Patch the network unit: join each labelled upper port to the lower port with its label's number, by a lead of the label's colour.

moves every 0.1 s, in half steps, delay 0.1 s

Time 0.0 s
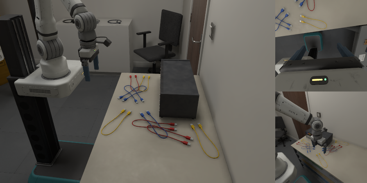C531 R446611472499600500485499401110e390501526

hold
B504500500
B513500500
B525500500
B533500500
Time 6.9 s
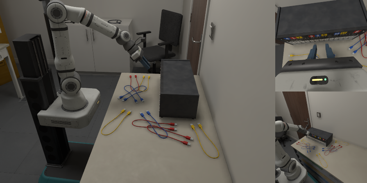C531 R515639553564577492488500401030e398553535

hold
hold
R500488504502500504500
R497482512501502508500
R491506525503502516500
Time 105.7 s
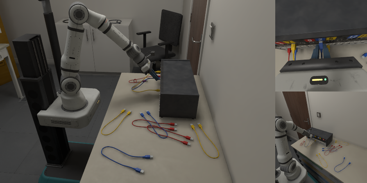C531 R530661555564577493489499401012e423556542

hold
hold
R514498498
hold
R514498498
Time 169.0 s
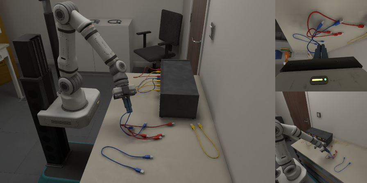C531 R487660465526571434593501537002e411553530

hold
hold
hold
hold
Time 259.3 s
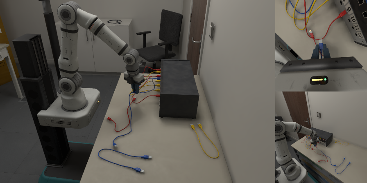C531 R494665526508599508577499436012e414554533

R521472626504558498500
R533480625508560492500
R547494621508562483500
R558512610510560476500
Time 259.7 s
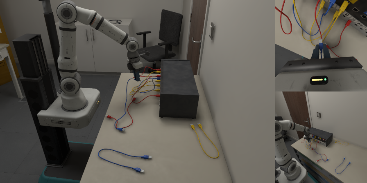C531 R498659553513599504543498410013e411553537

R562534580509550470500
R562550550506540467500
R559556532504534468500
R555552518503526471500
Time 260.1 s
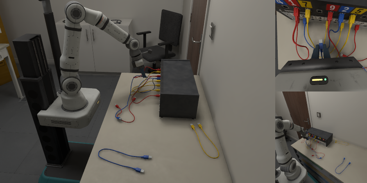C531 R510665571534594500507498400013e420555543

R551550502501518476500
R549546497500514478500
R549532497499510487500
R543514495500504494500
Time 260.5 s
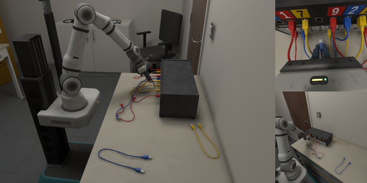C531 R521675573551586495492499400013e430559549

R527502493
hold
hold
R500500500500502500500
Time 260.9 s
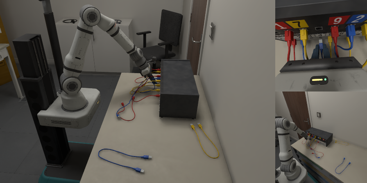C531 R527677572553585494490499400013e435561551

hold
hold
hold
hold
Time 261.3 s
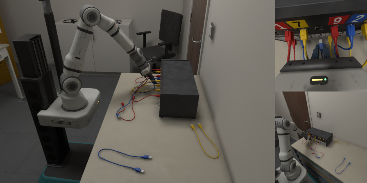C531 R527677572553585494489499401012e435561551

R504500500
R514500498
R521500498
R523500497
R524500496
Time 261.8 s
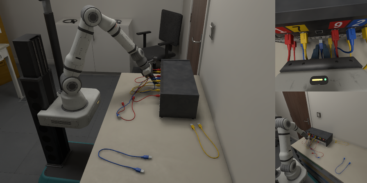C531 R529677572553585494489499401013e437562551

R521500498
R513500499
R517502499
hold
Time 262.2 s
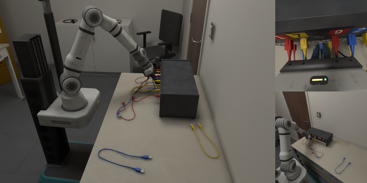C531 R532677572552585494489499401012e439562551

hold
R511500500
R513500499
hold
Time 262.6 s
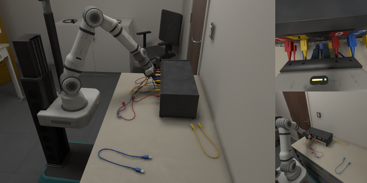C531 R532677572552585494489499401012e439563551

R514502498
hold
hold
R502502499
R500502500499500498512
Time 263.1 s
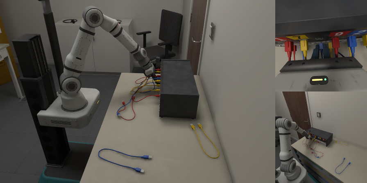C531 R532677572552585494490499401012e439563551

hold
hold
hold
R496494502
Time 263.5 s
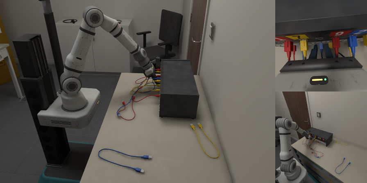C531 R533677572553585494489499401024e439563551

R484476503
R468452501500504500506
R443432494500516500500
R423424483500530500500
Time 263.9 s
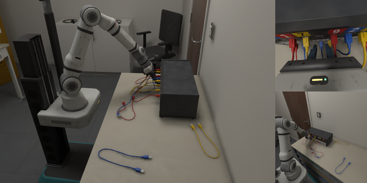C531 R529672572553585493488499401030e434560550

R408428463500546500500
R405438440500556500500
R415458417501564502500
R424476397502566504500
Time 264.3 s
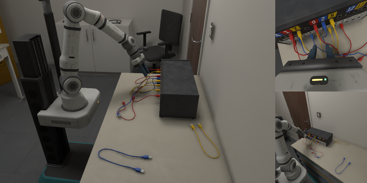C531 R511657564549584478459500409030e414554543

R434490385502566506500
R439500380502566504500
R444508378502566504500
R446514377502564504500
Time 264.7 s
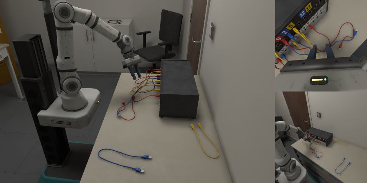C531 R496654541532586460422500438030e404553537

R448516377503564501500
R447518379503564501500
R448518381501564502500
R450520382501562502500
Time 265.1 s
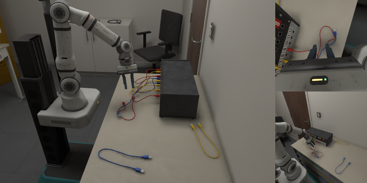C531 R484657516510587453402500480030e403553535

R452520388500560500500
R458520401500554500500
R470524428500538500500
R484528457500522500500
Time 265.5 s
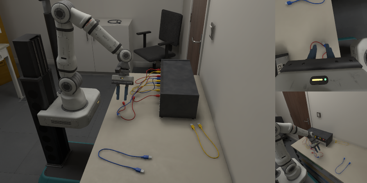C531 R474661493489588454403500523030e408553533

R493520479498510501500
R499506492498504501500
hold
R500500500
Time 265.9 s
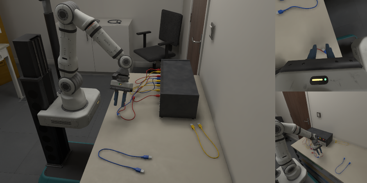C531 R472665487484588455406500533030e412554531

hold
hold
hold
R500494504504490498500
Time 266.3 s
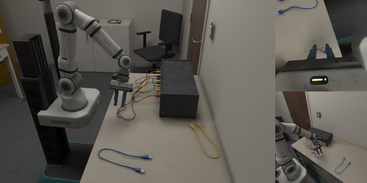C531 R472665487484588455406500533030e412554531

R499490509507482497500
R497498512512474497500
R496510517514468498500
R495522519516462497500
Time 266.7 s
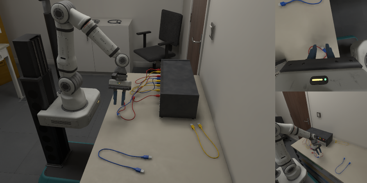C531 R472665489492591459402499519030e407553532

R492528523518460497500
R495532524517460499500
R496532521516460502500
R496534517512468502500
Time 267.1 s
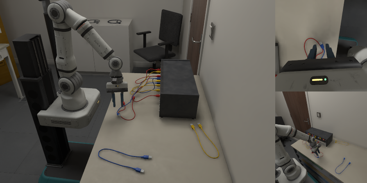C531 R470671494503595470401500489030e403553533

R497530512509478501500
R497518508504488500500
hold
hold
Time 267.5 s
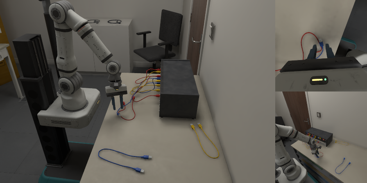C531 R470676496506597476403500475030e405553533

hold
hold
R501504497496508506495
R500512496492516512500
R502518495489520515500
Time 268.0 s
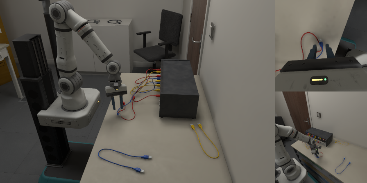C531 R470676496504597475403498477030e406553532

R500520496489520515500
R498524496492516512500
R501528497495510509500
R500526500
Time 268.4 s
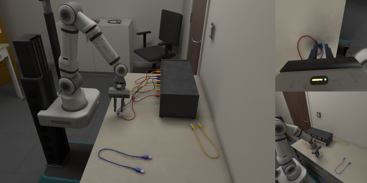C531 R470681495490594468401487491025e417554530

R500522500
R498512501
R500504500
hold
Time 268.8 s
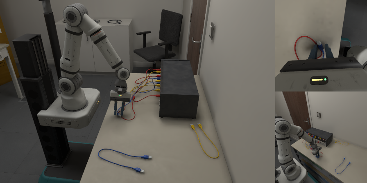C531 R470685495488594468401485493025e423556528

R500500500500500500475
hold
hold
hold
hold
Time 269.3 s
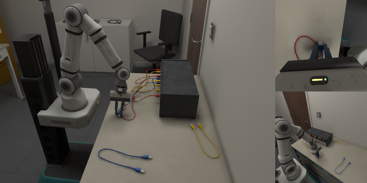C531 R470685495488594468401485493014e423556528

hold
hold
hold
R504468505500498500500
R511436515499492498500
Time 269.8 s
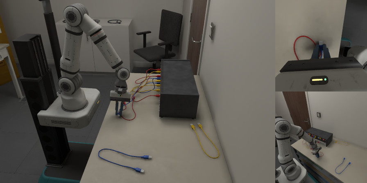C531 R470685495488594468401485493013e423556528

R521408535500480496500
R533394551500470496500
R541388565500466496500
R544392573503464497500
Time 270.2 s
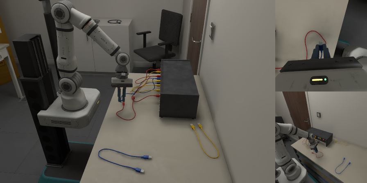C531 R475664503496594466404488477013e407553533

R549398579503462497500
R551402585505460496500
R552408593506460498500
R555416598506460500500
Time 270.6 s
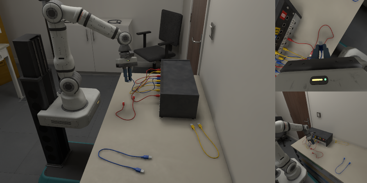C531 R486642521508594468414491450013e395553535

R560434607506460500500
R564452614509458501500
R564478621510456502500
R564502625510456504500
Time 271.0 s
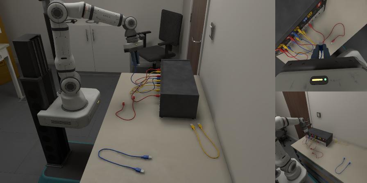C531 R498629544516596477432494427013e399553535

R562528626509458505500
R560548622509460505500
R558564617509460507500
R554574612510462509500
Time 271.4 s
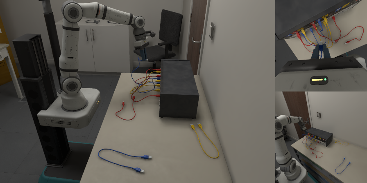C531 R511635570518598488458496409013e415554542

R553584606508462508500
R551588596506464508500
R550582577505470507500
R547568554504478505500
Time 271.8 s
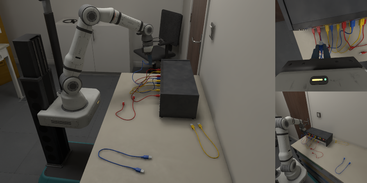C531 R522652591513599496484498401013e434561553

R542542528503486503500
R537520506
R524508496
hold
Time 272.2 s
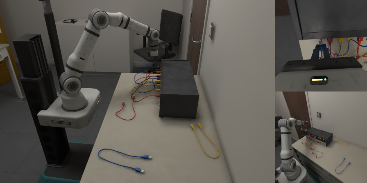C531 R530660596511599499493500400013e445567559

hold
hold
hold
R504500500501500508500
R509502501502500514500
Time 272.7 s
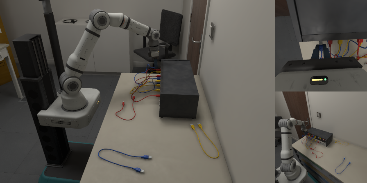C531 R531660596511599499493500400013e446568559

R511502500501500513500
R508502499
R508498499
R508500499
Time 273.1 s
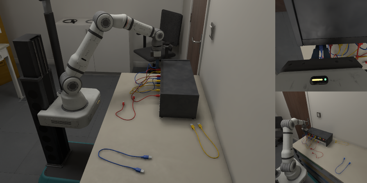C531 R532660596504600500493500400013e450571559

R506500500
hold
hold
R500502500
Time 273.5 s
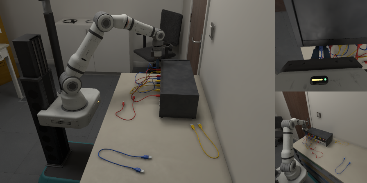C531 R533660596503600500492500400013e451571560

R496504500
R494504500
hold
hold
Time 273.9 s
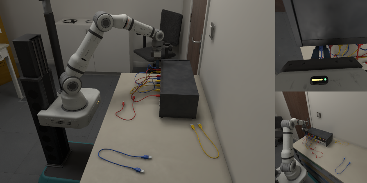C531 R532661596504600500493500400013e450571559

hold
R504498498
R506498500
R508500499
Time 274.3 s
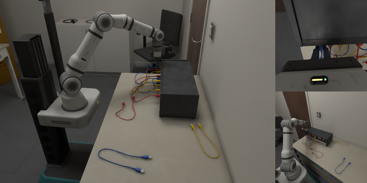C531 R533661596504600500493500400013e450571559

R506500500
R506498500
hold
hold
